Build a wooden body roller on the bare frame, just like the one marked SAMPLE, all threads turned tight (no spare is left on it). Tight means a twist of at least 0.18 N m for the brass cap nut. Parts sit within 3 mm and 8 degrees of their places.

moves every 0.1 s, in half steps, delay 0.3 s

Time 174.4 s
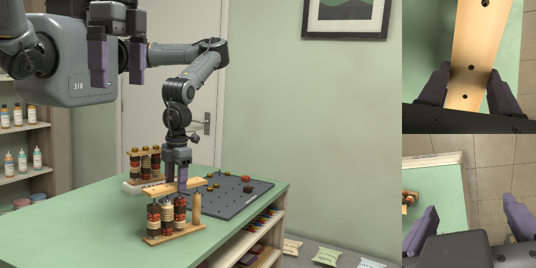C511 R467512418500600500458500409094e400443451 L485599534500600500566500425052e512497594

hold
L500500500
L500506500
L498510500
L498510500
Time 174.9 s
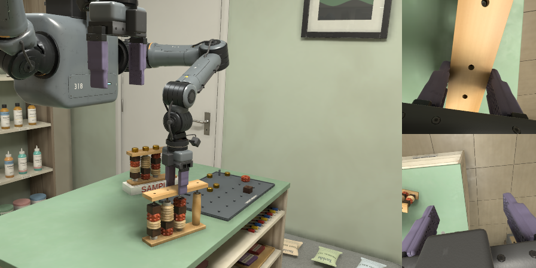C511 R467513418500600500458500409094e400443451 L486602534500600500566499425052e512499593

L500510500
L500512500
L500512500
L500510500
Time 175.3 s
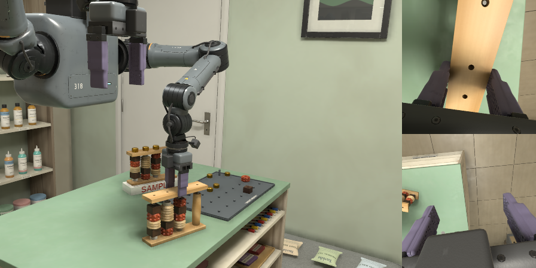C511 R467513418500600500458500409094e400443451 L486604534500600500566499425052e512500593

L502510500
L500510500
L500506500
L500502500
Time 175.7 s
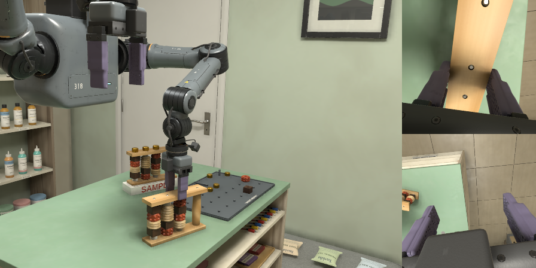C511 R467513418500600500458500409094e400443451 L486606534500600500566500425052e512502593

hold
hold
L500500500
hold
hold
hold
L500500500500500500510
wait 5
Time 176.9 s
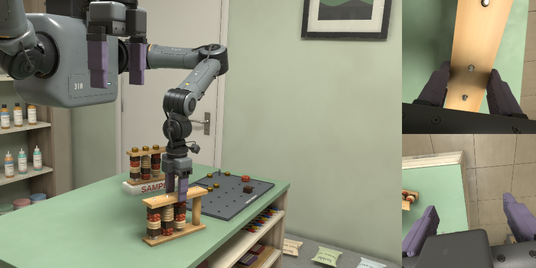C511 R467513418500600500458500409094e400444451 L486607534500600500566499425052e512502592

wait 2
L500474500
L501450506500500500474
L511454536
L520470568500498500500
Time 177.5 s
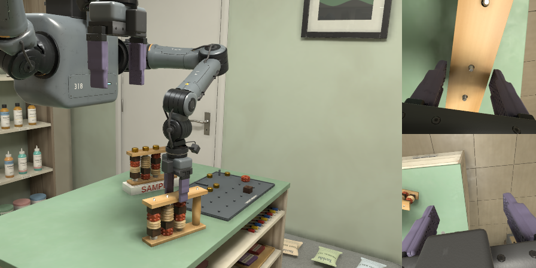C511 R467513418500600500458500409094e400443451 L486607534500600500566499425062e512502592

L527494589502496500500
L528516595502496502500e513500589
L526526597500496502500e508504594
L530526597500496500500e503508600
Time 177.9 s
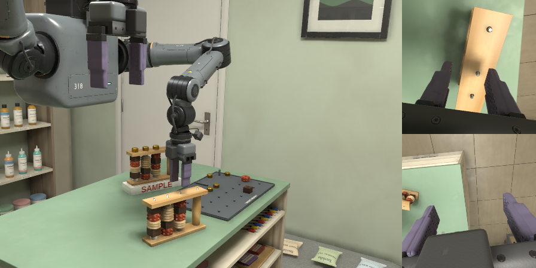C511 R467513418500600500458500409094e399444451 L489598544501600499567499425041e514496602

L528528599500496500500e496510596
L528526597500496500500
L530524597500496500500
L528526597500496500500e474524607
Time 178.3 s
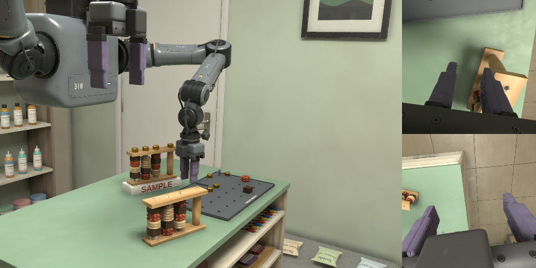C511 R467513418500600500458500409094e399444451 L495604566500600500569500428036e517497623

L528528599502496500500e466528606
L528526597502496500500e459524601
L530526597500496500500e448524604
L528526599500496500500e444518593
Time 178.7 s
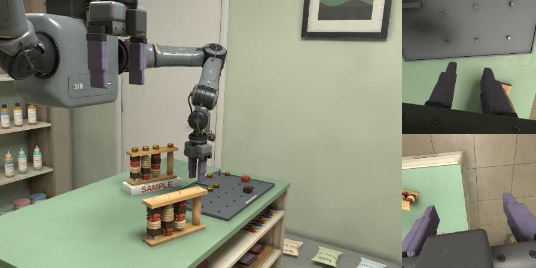C511 R467513418500600500458500409094e399444451 L501609585500600499571500429036e513501647

L528526597500496498500e442516580
L531526593500496498500e440516574
L527532591500496500500
L524536584500496500500
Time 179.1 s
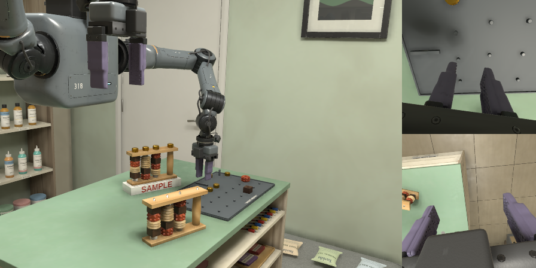C511 R467513418500600500458500409094e399444451 L508615609500600500573500432036e502506669

L518536559
L509534534500498500500
L504520513
hold
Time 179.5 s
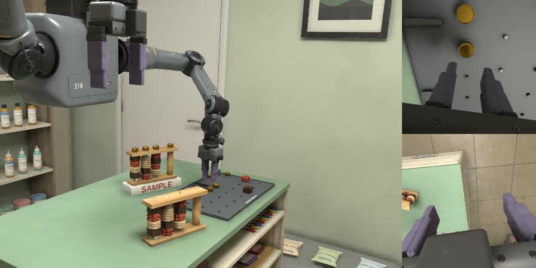C511 R467513418500600500458500409094e399443451 L514623629500600500575500434036e490509682

hold
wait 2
L500520500
L500540500
L498544498
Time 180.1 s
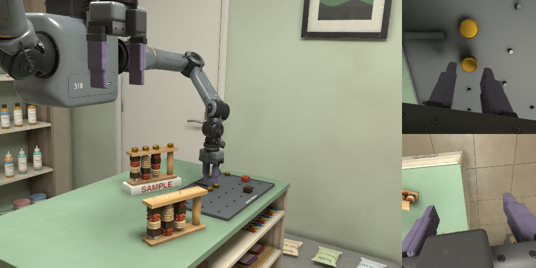C511 R467513418500600500458500409094e399443451 L515626631500600500575500434036e489510683

L500536500e508520489
L500520500e500514498
hold
hold
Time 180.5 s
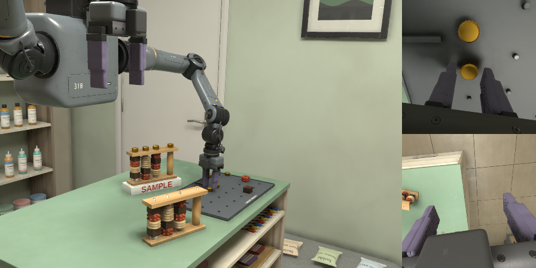C511 R467513418500600500458500409094e400443451 L515633631500600500576500435036e492512680

L500500500500500500464
hold
hold
hold
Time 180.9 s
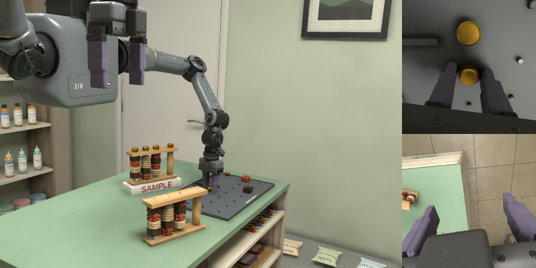C511 R467513418500600500458500409094e400444451 L515635631500600500576500434036e492514680

hold
hold
hold
hold
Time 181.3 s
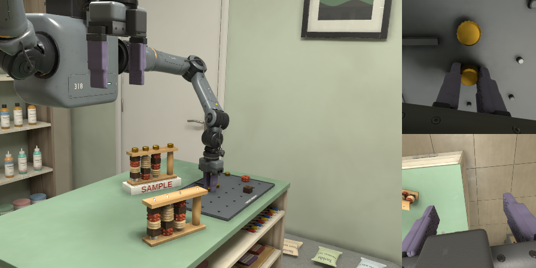C511 R467513418500600500458500409094e400444451 L515636631500600500576500434025e492514680

L500474500
L499448496500498500500
L492434473500492500500
L482436443500486500500
L475448422502480500500
L473462411502476500500
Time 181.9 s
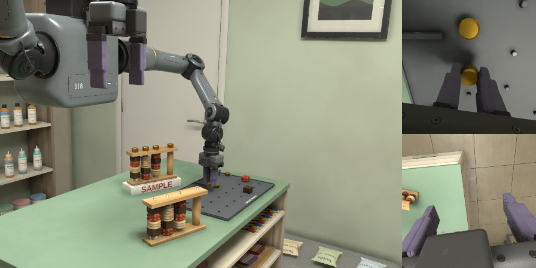C511 R467513418500600500458500409094e400443451 L514628630500600500577500436025e490512682

L471472407500476500500e553498439
L469474407500476500500
L469474407500474500500
L467476406500474502500
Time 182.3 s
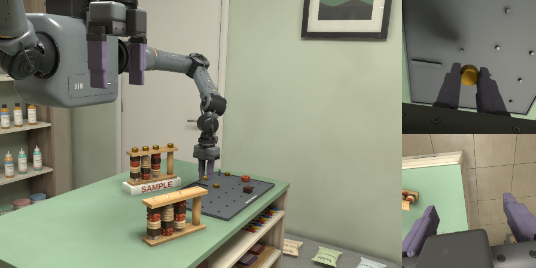C511 R467513418500600500458500409094e400444451 L509617613500600500586500449025e495511677

L469476407500474502500
L470474405500474500500
L470474405500474500500e539486401
L469474407500476500500e533474390
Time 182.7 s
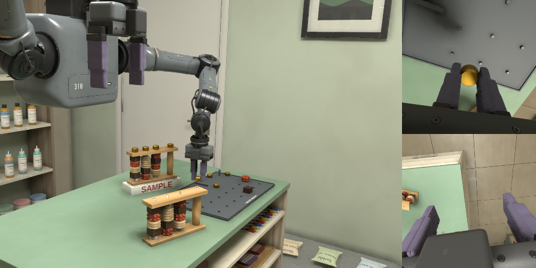C511 R467513418500600500458500409094e400444451 L502612592500600500594500466025e507511660

L471474407500476500500e524470390
L469474407500474502500e514468389
L469474407498474500500e506474394
Re498500500 L469474407498476500500e497468394
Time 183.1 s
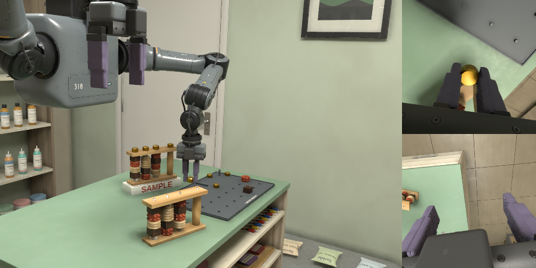C511 R467513418500600500458500409094e400444451 L495606571500600500599500485025e515509637

L469478407500476500500e493470398
L471480407500478500500e482490402
L469486408500484500500e478488406
L472492415500490500500e473480411
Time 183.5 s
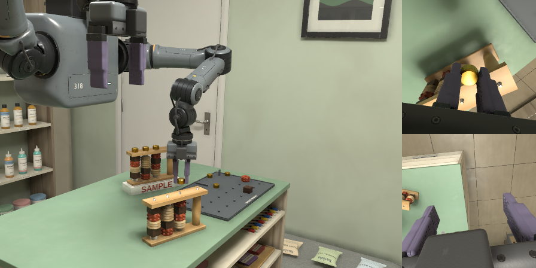C511 R467513418500600500458500409094e400443451 L488600550500600500600500504025e516502613

L480496432498494500500e474486431
L484500455e484498459
L491500476
hold
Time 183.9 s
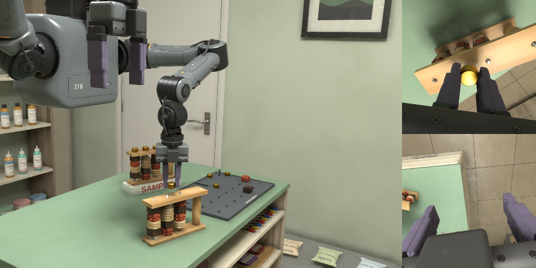C511 R467513418500600500458500409094e400444451 L482598530500600501599500515025e511499591

L500500500
hold
L500500500
L501506508
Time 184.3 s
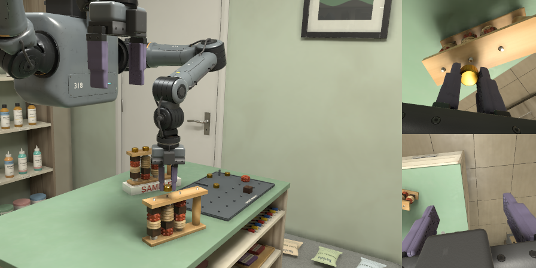C511 R467513418500600500458500409094e399443451 L480598526500600500599500516025e509498586

L500514516
L498518512
L499516506
L500510502
hold
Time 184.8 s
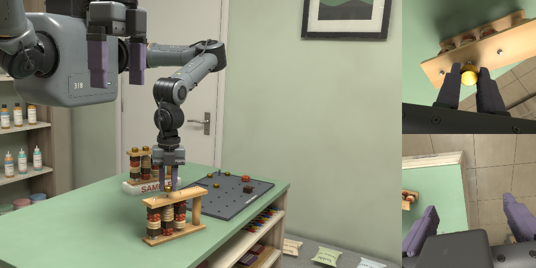C511 R467513418500600500458500409094e399443451 L480600527500600500599500516025e510499587

hold
hold
L500502500
L500506498
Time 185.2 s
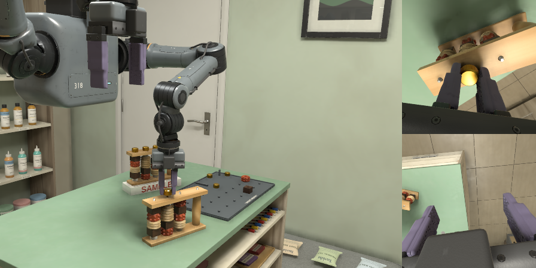C511 R467513418500600500458500409094e399443451 L480602528500600500599500516025e510501587

L500508498
L500510500
L500508500
L500500500
hold
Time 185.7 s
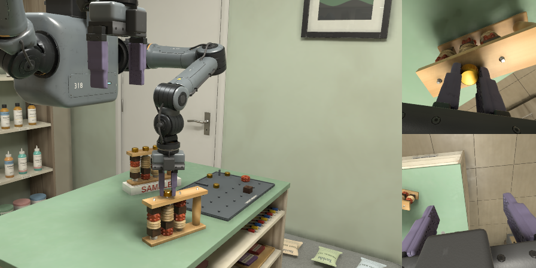C511 R467513418500600500458500409094e399443451 L480603528500600500599500516025e510502587

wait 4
L500500500500516500500
L500502500500538500500
L500502500500568500500
L500502500500594500500e492476487
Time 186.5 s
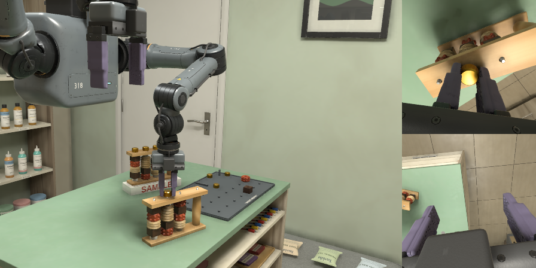C511 R467513418500600500458500409094e399443451 L480603528500600500599500516025e510502587

L502502500500604500500
L502502500500608500500e490468484
L502502500500608498500
L502502500500608498500
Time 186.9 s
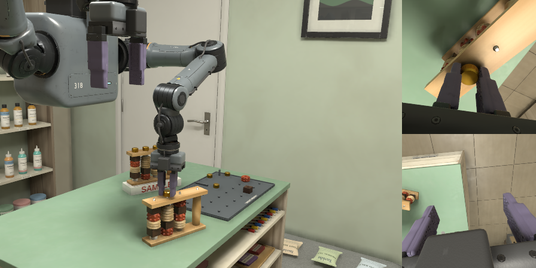C511 R467513418500600500458500409094e399443451 L480603528500600500595500467025e509499586

L502502500500608498500e486466484
L502502498500606500500
L502502498500606500500
L502502498498608500500e483468481
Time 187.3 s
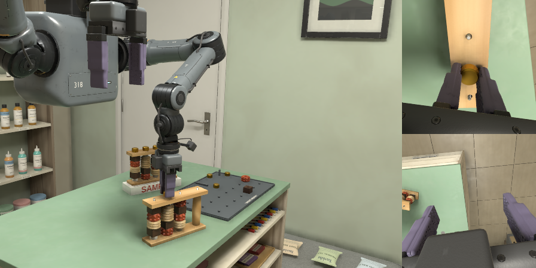C511 R467513418500600500458500409094e399443451 L479603528500600500549500413025e507492583

L500502498498608498500
L500502500498608498500
L500502500500606500500
L500502498500606500500e488486488
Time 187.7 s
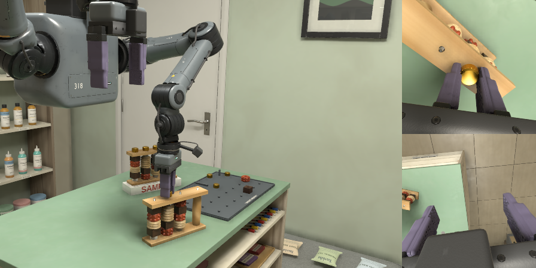C511 R467513418500600500458500409094e399443451 L480603528499600500460500408025e504485579

L500502498500608500500e493494493
L498502498500608500500e497500495
L498500498500608500500e500504498
L498500498500608500500e497498495
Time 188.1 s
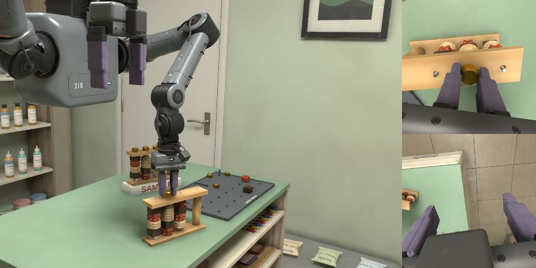C511 R467513418500600500458500409094e399443451 L480603528500600500406500467025e500479576

L498500498500606500500e502504500
L498500498500606500500e502504500
L499500496500608500500e500498500
L498500498500608502500e500502500
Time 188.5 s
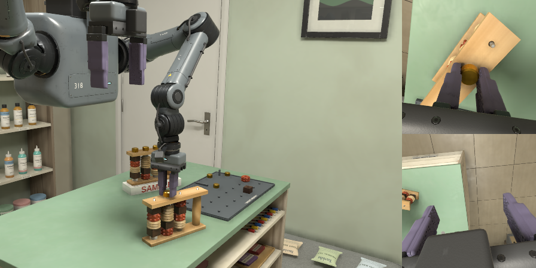C511 R467513418500600500458500409094e399443451 L480603528500600500412500548025e500479575

L498500498500608502500e498498498
L498500498500600500500
L498500498500560500500
L498500498500520500500
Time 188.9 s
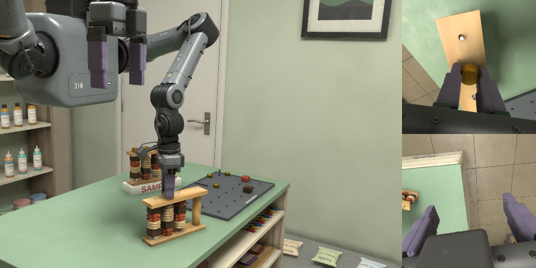C511 R467513418500600500458500409094e399443451 L480603528500600500475500597025e500479576

hold
hold
L500500498500500500510
L500500498500500500508
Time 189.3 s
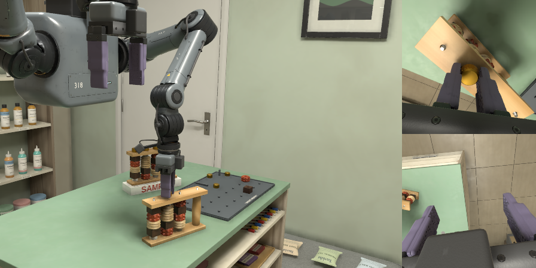C511 R467513418500600500458500409094e399443451 L480603528500600500523500597025e498477574

hold
hold
L500500502500492500500
L500500502500456500500
L500500500500418500500
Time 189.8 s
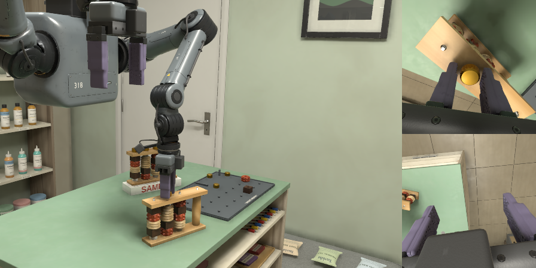C511 R467513418500600500458500409094e399443451 L480603528500600500523500597035e498477574

L500500500500400500500
L500500500500398500500
L500500500500398500500
L500500500500398500500
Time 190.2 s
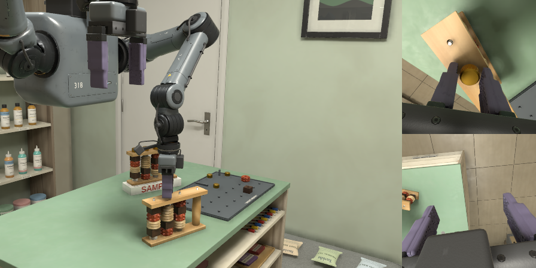C511 R467513418500600500458500409094e399443451 L480603528500600500491500600033e501480576

L500502500500398500500
L500502500500398500500e510526512
L500500500500398500500
L500500500500400500500
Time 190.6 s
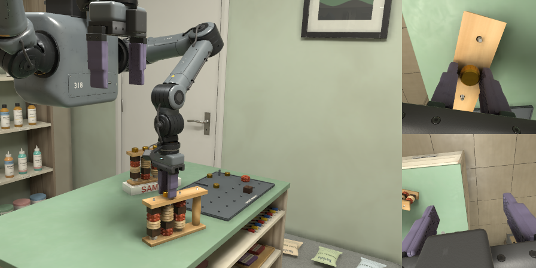C511 R467513418500600500458500409094e399443451 L480603528500600500423500563033e505487580

L500500500500398500500
L500500500500398500500
L498500500500398500500
L500500500500398500500e505522509
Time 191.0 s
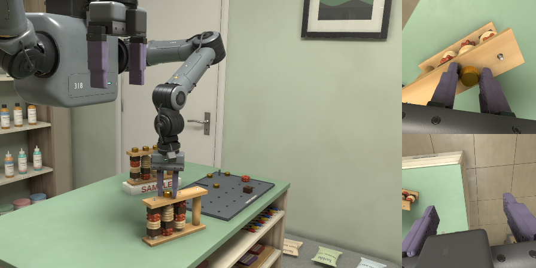C511 R467513418500600500458500409094e399443451 L480603528500600500400500490033e508494583

L500500500500400500500
L500500500500400500500
L500502500502398500500
L500500500502398500500e500520500
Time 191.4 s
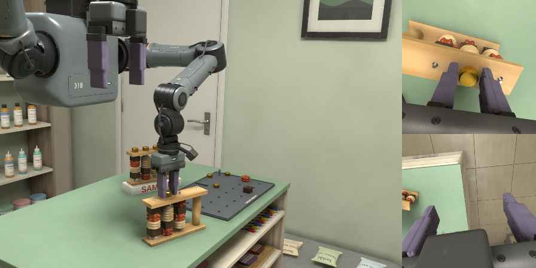C511 R467513418500600500458500409094e399443451 L480603528500600500437499423033e509500586

L500500500500398500500e500498498
L500500500500398498500
L500500500500398498500e499500496
L500500500500398500500e500496500
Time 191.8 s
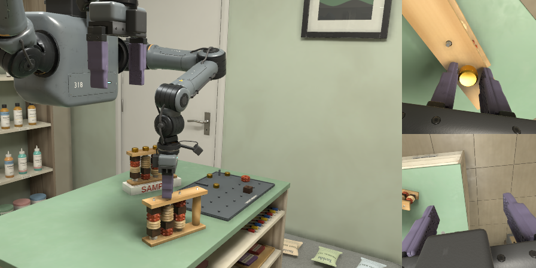C511 R467513418500600500458500409094e399443451 L480603528500600500510500400033e510506588

L500500500500398500500e500502500
L500500500500400500500e500498500
L500500500500400500500e500502500
L500500500500398500500e499490496
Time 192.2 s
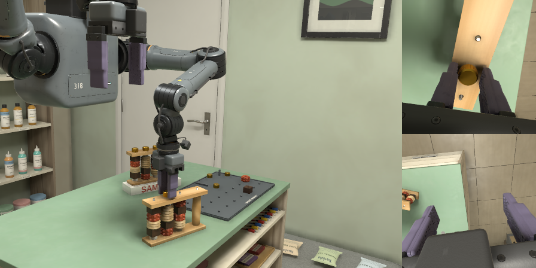C511 R467512418500600500458500409094e399443451 L480603528500600500577500437033e510505588

L500500500500396500500
L500500500500406500500e501510504
L500502502500442500500
hold
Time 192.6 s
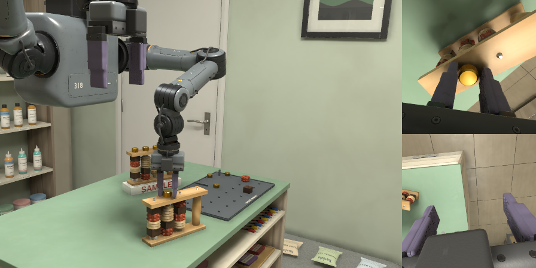C511 R467512418500600500458500409094e399443451 L480604528500600500600500510033e510505587

hold
L500500500500500500467
hold
hold
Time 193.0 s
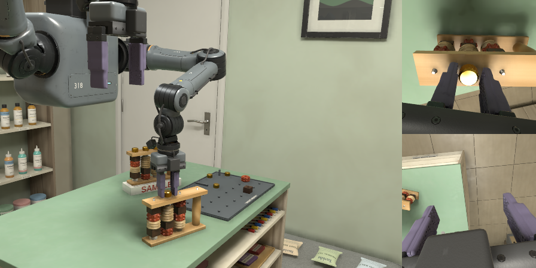C511 R467513418500600500458500409094e399443451 L480604528500600500585499553033e510506588

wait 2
L500500500
L500500500500502500500
L500500500500516500500
L500502500500536500500
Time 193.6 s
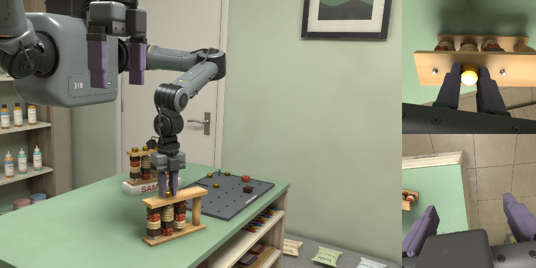C511 R467513418500600500458500409094e399443451 L480604528500600500585500553025e510506588

L500502500500568500500
L500502500500596500500
L500502500500606500500e496470489
L500502500500608500500
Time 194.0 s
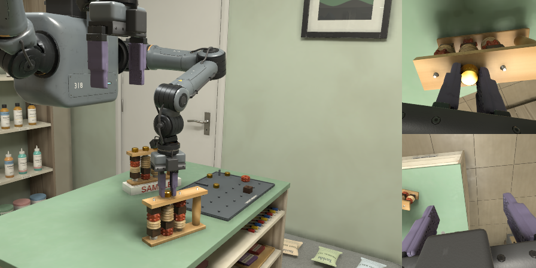C511 R467513418500600500458500409094e399443451 L480604528500600500591500540025e510505588

L502502500500608500500
L502502500500608500500e492468487
L502502500500608500500
L502502500500608500500
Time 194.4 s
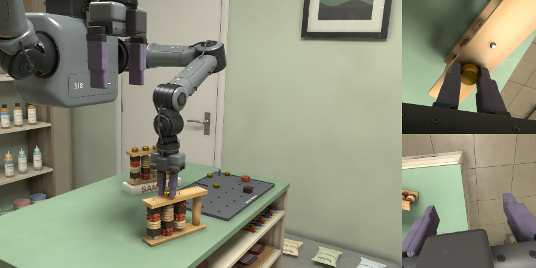C511 R467513418500600500458500409094e399443451 L479604528500600500589500455025e509500586

L502502500500608498500e488468484
L502502500498608498500
L502502498500608500500
L502500498500608500500e483464481
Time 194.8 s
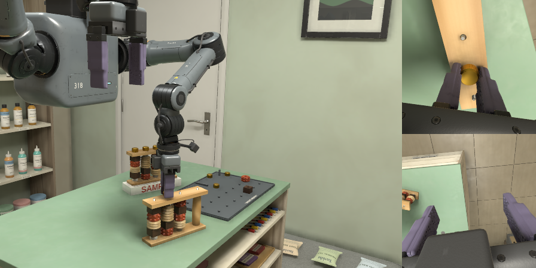C511 R467513418500600500458500409094e399443451 L479604528499600500527500404025e508493583

L502500498498608500500
L500502500498608500500
L500502500500610500500e479470479
L500500498500610500500e484480484
